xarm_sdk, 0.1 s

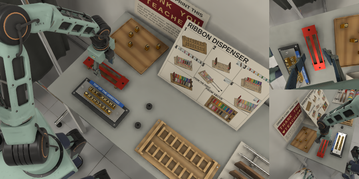R 419 207 69, 0 -1 -100, 96 29 0, 74. Camera 171 -299 1129, 25 30 -92, 81 -59 3
arm.set_servo_cartesian([419.4, 206.7, 69.1, -179.8, 0.6, 106.8])
arm.set_gripper_position(458)

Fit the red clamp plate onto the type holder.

arm.set_servo_cartesian([424.9, 208.3, 59.1, -180.4, 0.0, 106.8])
